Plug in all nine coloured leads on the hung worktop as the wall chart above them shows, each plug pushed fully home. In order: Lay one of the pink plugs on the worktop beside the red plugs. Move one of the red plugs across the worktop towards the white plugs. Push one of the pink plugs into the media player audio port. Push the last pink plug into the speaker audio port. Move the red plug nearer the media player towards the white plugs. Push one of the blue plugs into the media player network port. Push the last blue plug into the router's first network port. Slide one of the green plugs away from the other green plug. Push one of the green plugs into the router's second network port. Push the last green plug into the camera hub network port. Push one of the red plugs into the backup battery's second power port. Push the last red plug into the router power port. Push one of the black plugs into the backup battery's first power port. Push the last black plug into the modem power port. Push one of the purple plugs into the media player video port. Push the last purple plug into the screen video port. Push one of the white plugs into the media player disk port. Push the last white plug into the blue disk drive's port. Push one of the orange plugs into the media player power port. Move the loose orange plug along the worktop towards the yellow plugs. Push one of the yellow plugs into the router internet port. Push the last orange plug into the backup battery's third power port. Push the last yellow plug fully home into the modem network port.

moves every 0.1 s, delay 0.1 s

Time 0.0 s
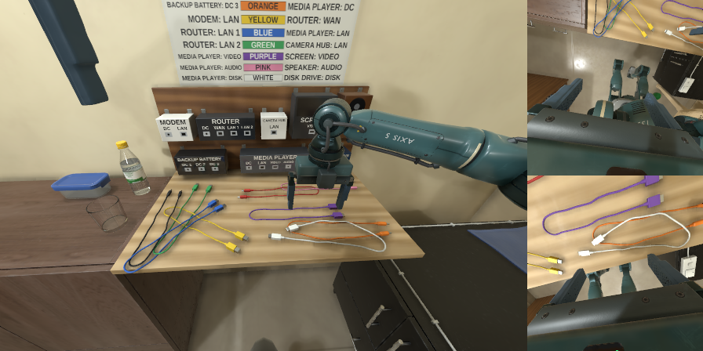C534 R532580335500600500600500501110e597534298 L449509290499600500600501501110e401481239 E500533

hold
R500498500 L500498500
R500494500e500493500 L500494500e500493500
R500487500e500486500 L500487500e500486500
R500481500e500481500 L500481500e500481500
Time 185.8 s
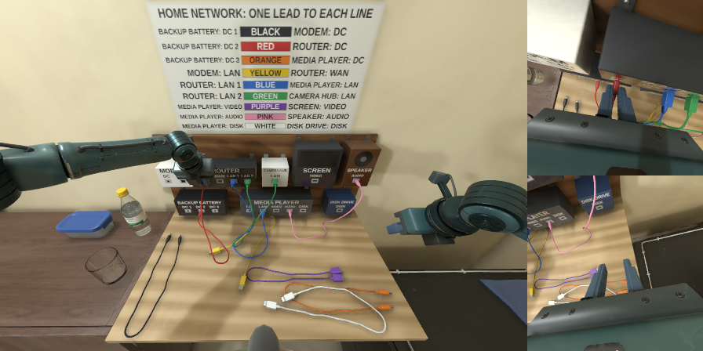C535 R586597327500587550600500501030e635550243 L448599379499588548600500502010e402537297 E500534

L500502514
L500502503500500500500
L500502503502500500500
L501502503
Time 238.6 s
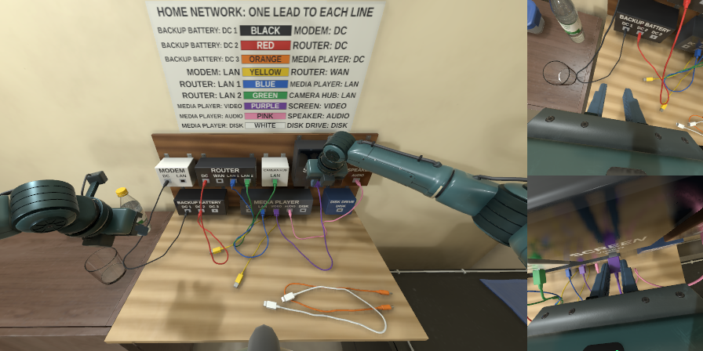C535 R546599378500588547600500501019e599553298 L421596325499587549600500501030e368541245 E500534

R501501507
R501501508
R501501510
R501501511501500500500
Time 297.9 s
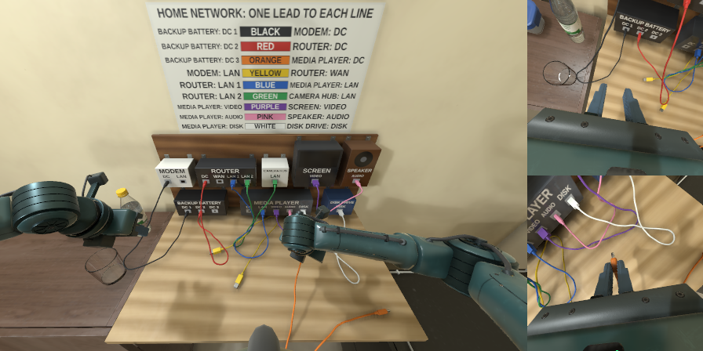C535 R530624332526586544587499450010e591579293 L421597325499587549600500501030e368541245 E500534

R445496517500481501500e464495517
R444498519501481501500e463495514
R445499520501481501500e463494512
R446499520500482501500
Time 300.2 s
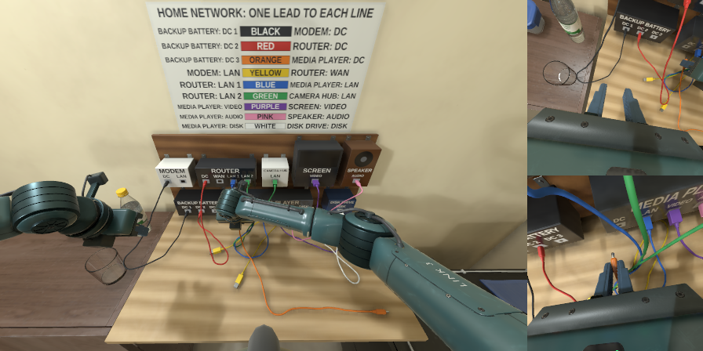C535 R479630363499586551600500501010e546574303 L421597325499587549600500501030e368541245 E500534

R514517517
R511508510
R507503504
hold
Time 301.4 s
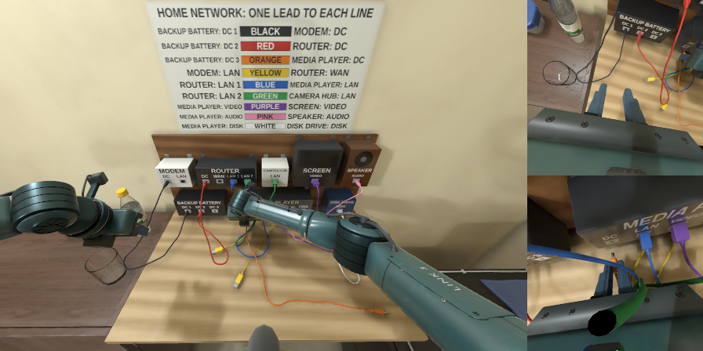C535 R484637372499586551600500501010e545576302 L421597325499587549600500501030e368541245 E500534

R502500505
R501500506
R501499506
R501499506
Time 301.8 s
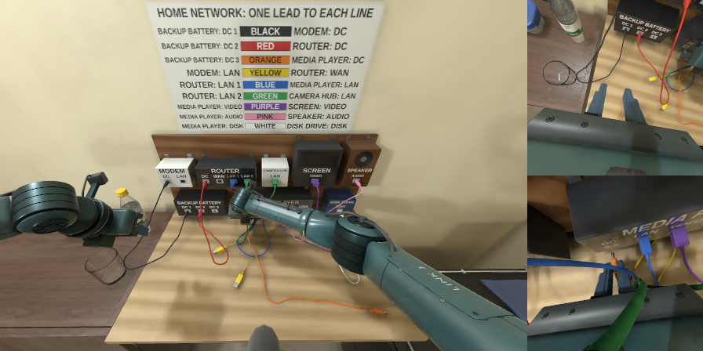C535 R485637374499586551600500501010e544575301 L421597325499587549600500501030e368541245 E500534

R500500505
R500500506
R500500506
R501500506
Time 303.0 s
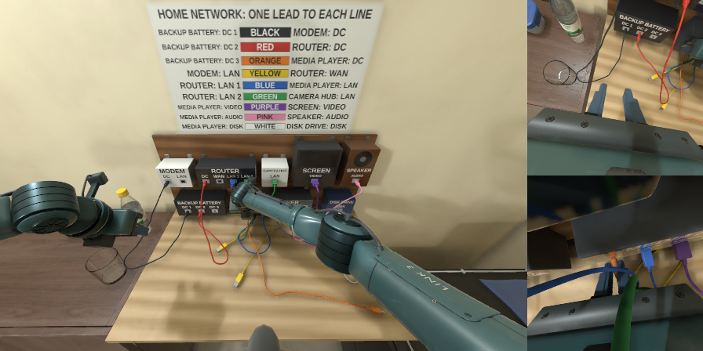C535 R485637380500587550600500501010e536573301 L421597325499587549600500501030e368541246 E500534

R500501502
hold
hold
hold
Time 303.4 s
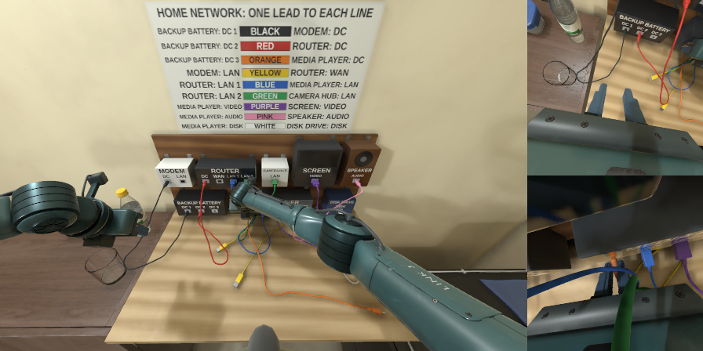C535 R485637379500587550600499501010e537573301 L421597325499587549600500501030e368541246 E500534

hold
R500501501500500500500
hold
hold
hold
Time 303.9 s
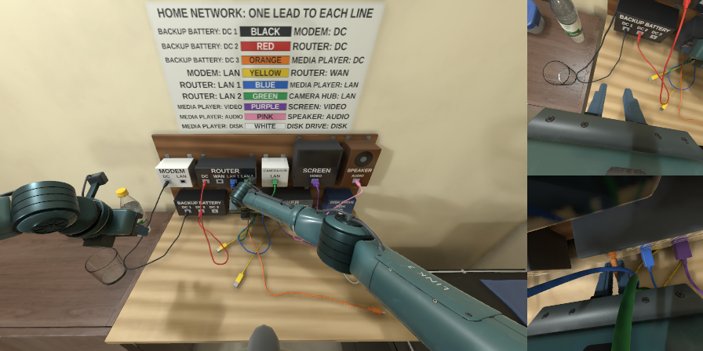C535 R485637379500587550600499500010e537573301 L421597325499587549600500501030e368541246 E500534

hold
R500500500
hold
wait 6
R500500500500500500512
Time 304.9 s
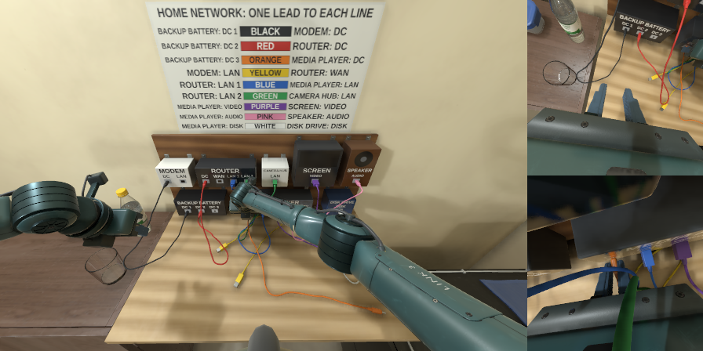C535 R485637379500587550600499500010e538573301 L421597325499587549600500501030e368541245 E500534

hold
hold
hold
R500499499
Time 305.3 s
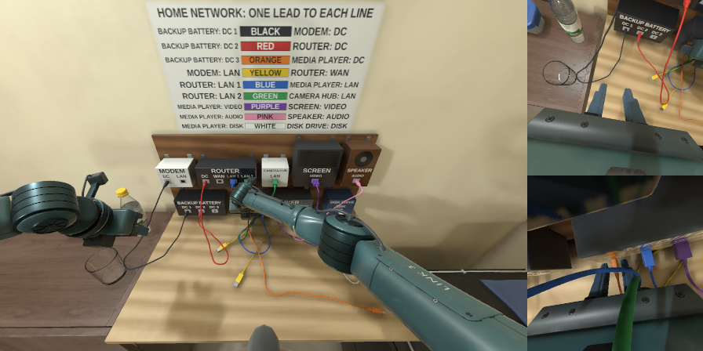C535 R485637379500586550600499500022e538573301 L421597325499587549600500501030e368541245 E500534

R500495497501499501500
R501488493
R501477484
R500467476
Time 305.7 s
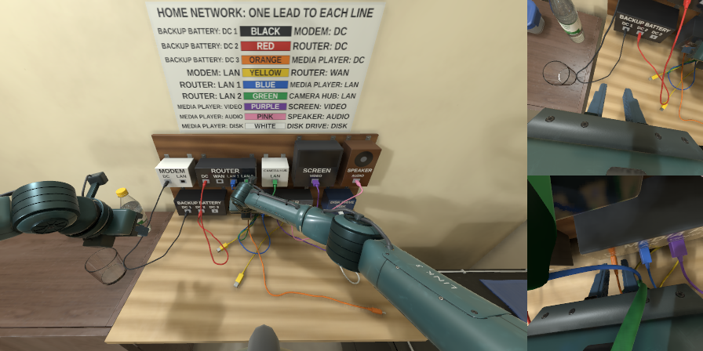C535 R485634377499586551600500501022e542574302 L421597324499587549600500501030e368541245 E500534

R499462467
R501463461500501499503
R504469455499502499500e524495503
R510480452498504500500e522497502
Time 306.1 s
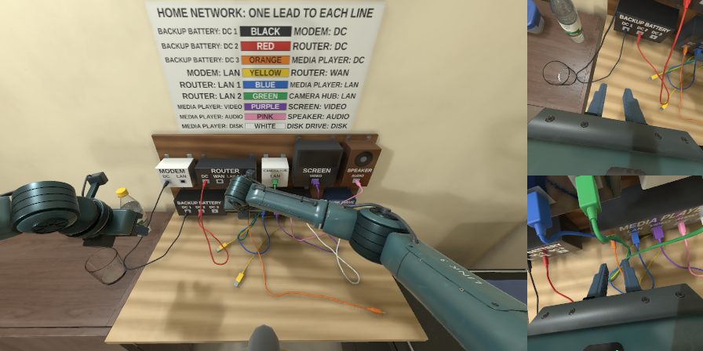C535 R486619362499585552600500501025e554572304 L421597325499587549600500501030e368541245 E500534

R522491455497510500500
R534499462495516500500
R540504469494519500500
R541505474494520501500
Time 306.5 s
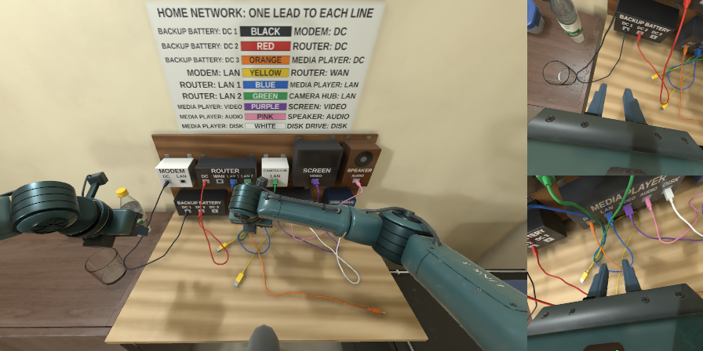C535 R496615345507588547599501485025e564573304 L421597325499587549600500501030e368541245 E500534

R542506474495520501500
R541505475495519501500e527507491
R540505475495519501500e530495494
R540505475495520502500e533484497
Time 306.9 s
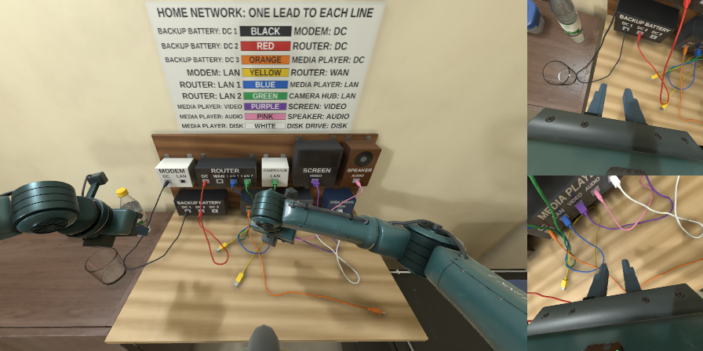C535 R513617334517591538591501458025e576577300 L421597325499587549600500501030e368541245 E500534

R541505475495520502500e536478496
R541505475495520503500e536479493
R540505474496520503500e536479490
R540505474496520503500e535486485
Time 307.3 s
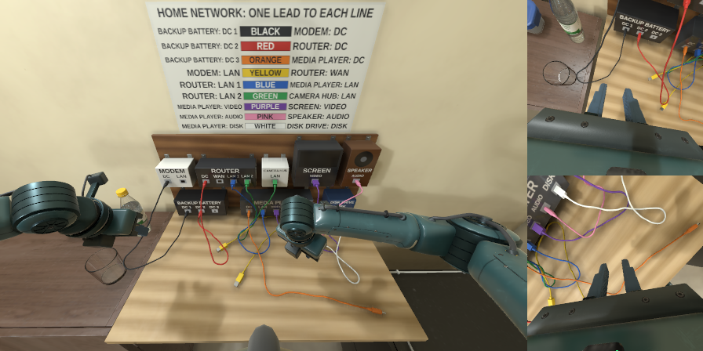C535 R529619325522593528578501437025e591570298 L421597325499587549600500501030e368541245 E500534

R539504475496519503500e535494479
R539505475496519504500e535499474
R539505475497519504500e535497471
R539505475497519504500e535497467
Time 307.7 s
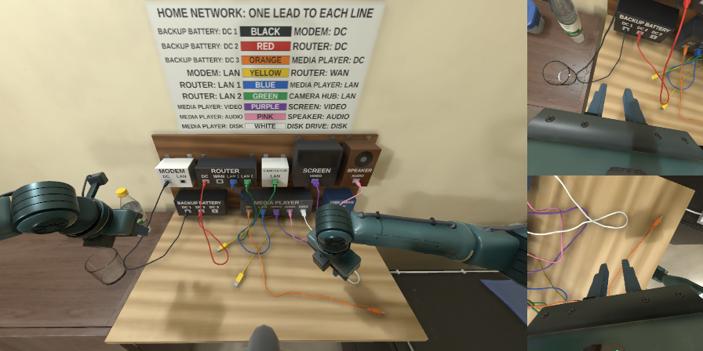C535 R547621313523596515554500416025e606566289 L421597324499587549600500501030e368541245 E500534

R539504475498519504500e534495463
R537504476498519504500e532492462
R535504477498518504500
R531504480499515503500
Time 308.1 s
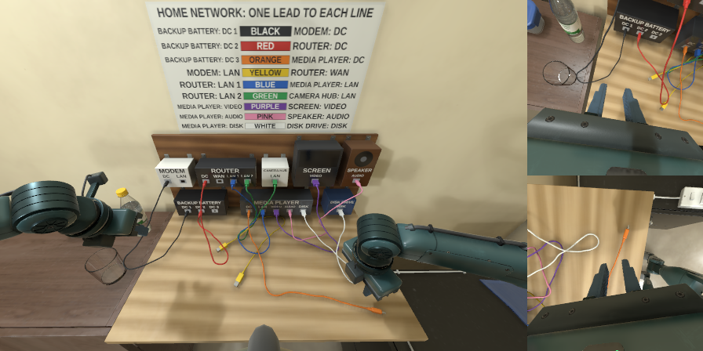C535 R563622303520598506528500404025e621564274 L421597325499587549600500501030e368541245 E500534

R522502486499511502500
R514501492499507502500
R506501496
hold
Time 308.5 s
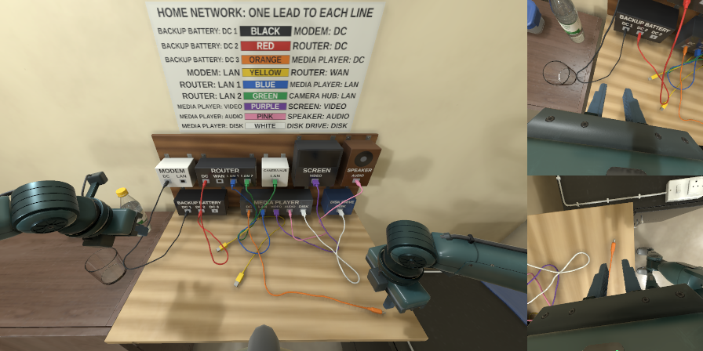C535 R572623298517599502514500401025e628560262 L421597325499587549600500501030e368541245 E500534

R500500500
hold
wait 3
R501503501501503497500
R502507502501506495500
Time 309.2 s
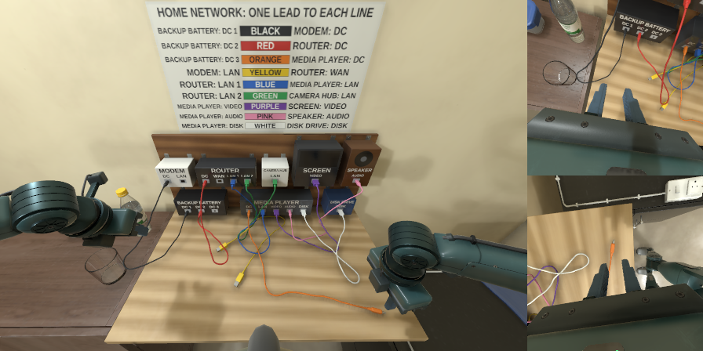C535 R572623298517598502514500401025e629560261 L421597325499587549600500501030e368541245 E500534

R504512503500509492500
R506516503500512489500
R506519502500513487500
R506519502500513487500
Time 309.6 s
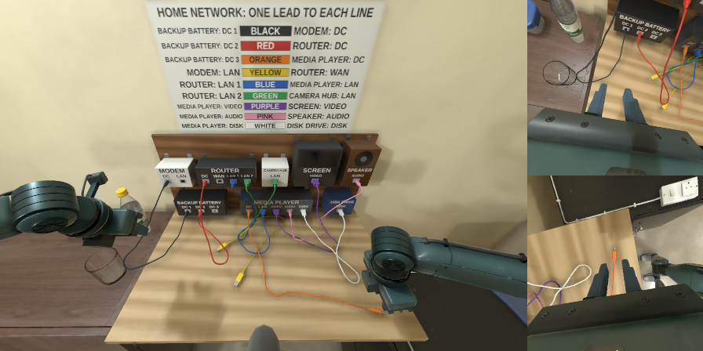C535 R574629299530595499499500400025e625564266 L421597325499587549600500501030e368541245 E500534

R505521502499513487500
R505522502498513488500
R504518502499510491500
R503512501499506495500
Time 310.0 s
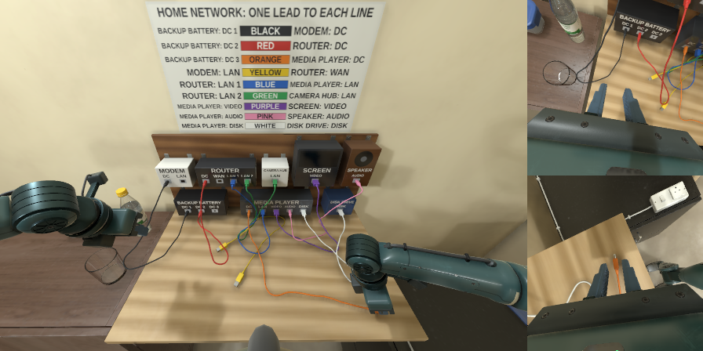C535 R576638300546588490480500402025e618572273 L421597324499587549600500501030e368541245 E500534

R501506500
R500502500500500499500
hold
R500500500500500500500
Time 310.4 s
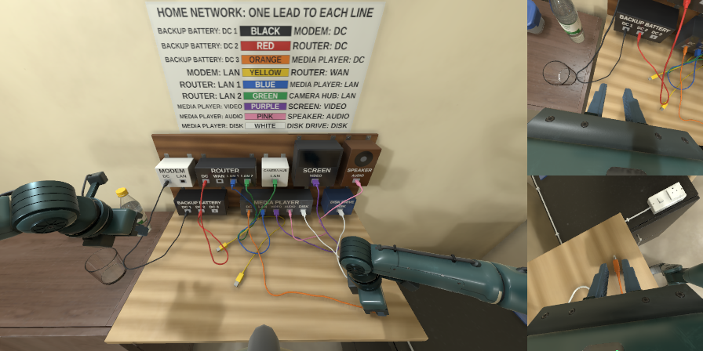C535 R577640300549586489477500403025e616574275 L421597325499587549600500501030e368541245 E500534

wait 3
R499504500500500500497
R499508500
R499512500
R500514500
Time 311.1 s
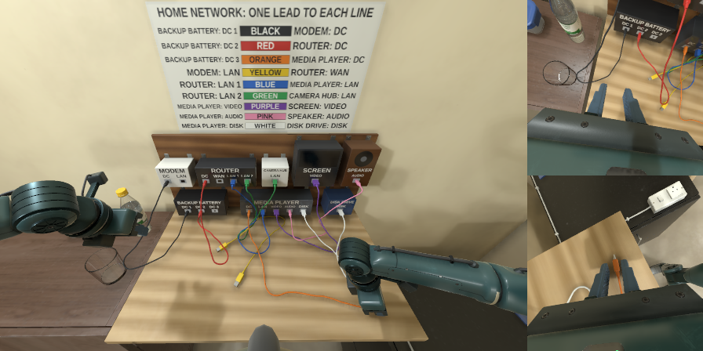C535 R577642300549587488477500403022e615575275 L421597325499587549600500501030e368541245 E500534

R500512500
R500509500
R500507500
R500506500
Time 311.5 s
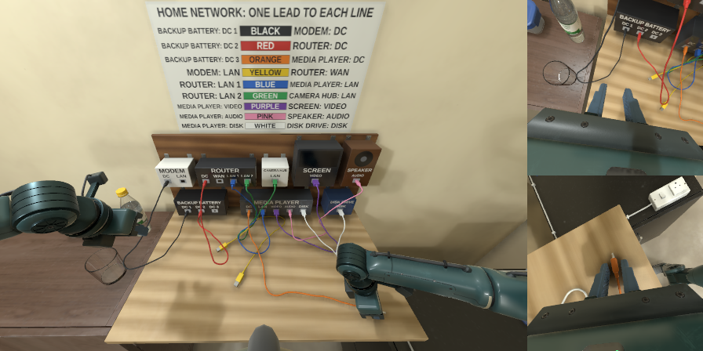C535 R577647300549587488477500403022e614577275 L421597325499587549600500501030e368541245 E500534

hold
hold
R500502500500500500478
hold
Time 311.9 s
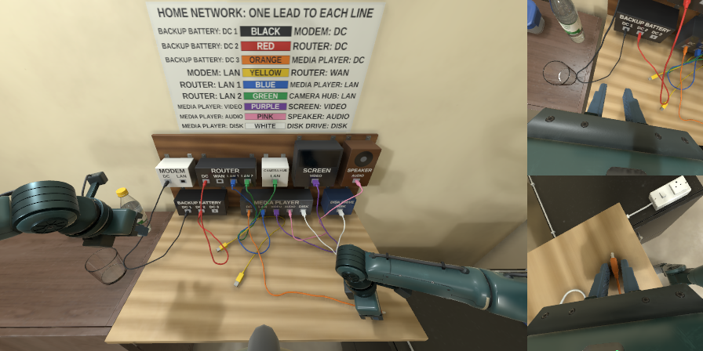C535 R577648300549586488477500403022e614577275 L421597325499587549600500501030e368541246 E500534

hold
hold
hold
hold
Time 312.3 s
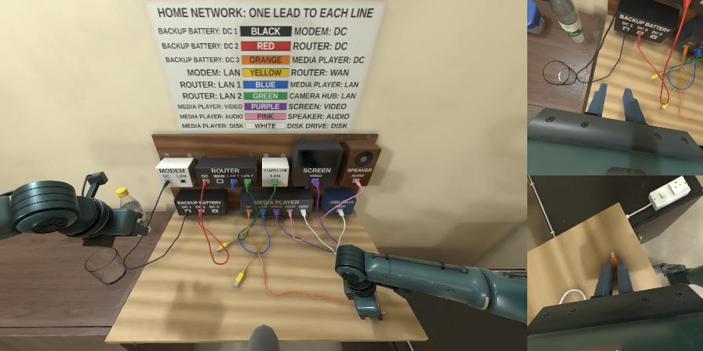C535 R576648300549586488477500403010e614577275 L421597325499587549600500501030e368541246 E500534

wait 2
R501497501
R500490501500499500500
R497481503500494500500
R493477504500488500500
R490479506500484500500
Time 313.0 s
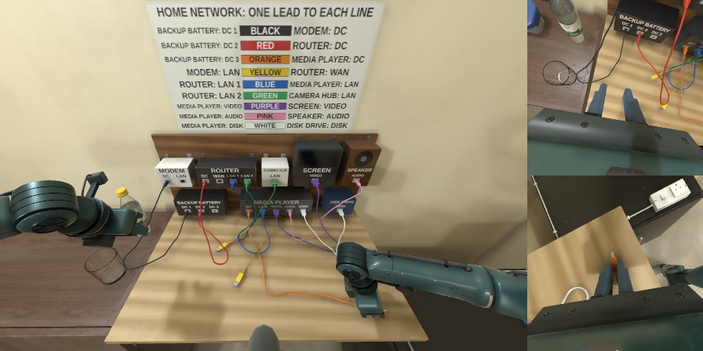C535 R576644300549586490481500402010e614576275 L421597325499587549600500501030e368541245 E500534

R489482506500482500500
R489486506500481500500
R489488506500481500500
R488491507500481499500e496493509
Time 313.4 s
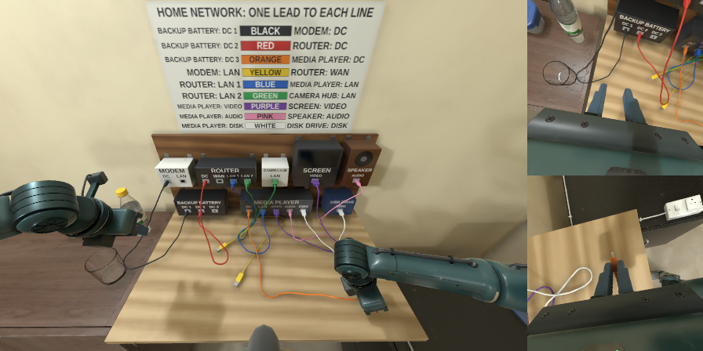C535 R572636303550587503506500400010e614574277 L421597325499587549600500501030e368541245 E500534

R488493507500481500500
R488495507500481500500
R488496506500481500500
R487497507500481500500
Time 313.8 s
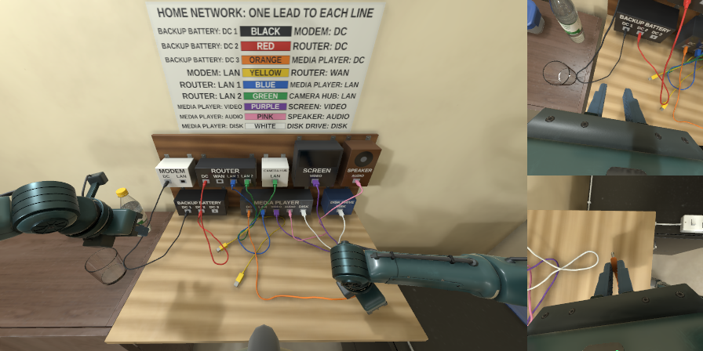C535 R567633305547586517534500406010e613571280 L421597325499587549600500501030e368541245 E500534

R487498506500481500500
R487498506500481500500
R488499506500481500500
R487499506500481500500e499494504
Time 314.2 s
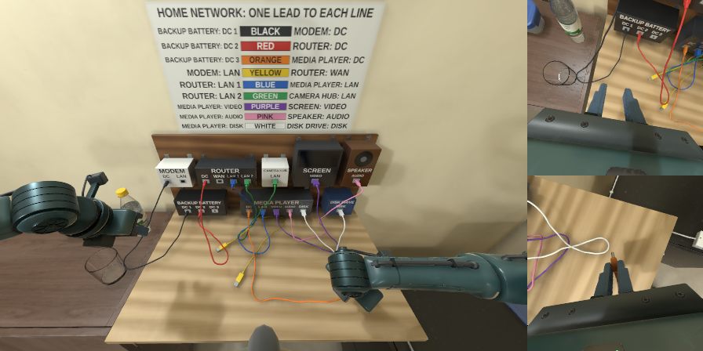C535 R561632308541586529559500419010e612570282 L421597325499587549600500501030e368541245 E500534

R487500506500481500500e500493504
R487500506500481500500
R487500506500481500500
R487500505500481500500
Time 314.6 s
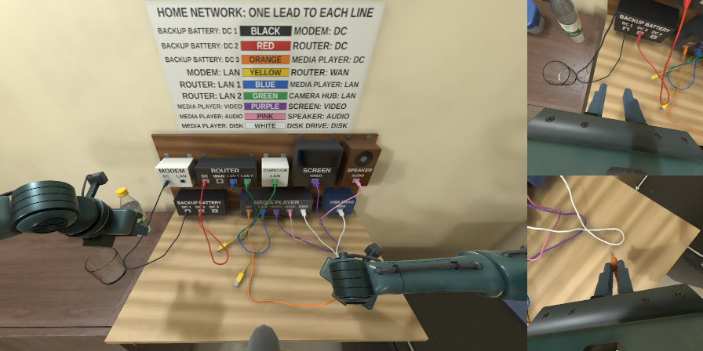C535 R556631311531586540579500439010e612568283 L421597325499587549600500501030e368541245 E500534

R487500505500481500500
R486500505500481500500
R486500505500481500500e502493501
R486499505500481500500e502492501
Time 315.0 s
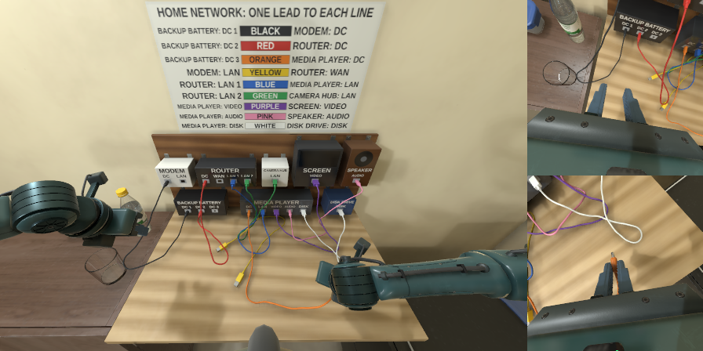C535 R550631313519586547593500463010e612567283 L421597325499587549600500501030e368541245 E500534

R487500505500481500500e503492500
R486500505500481501500
R486500505500481501500
R486500504500481500500
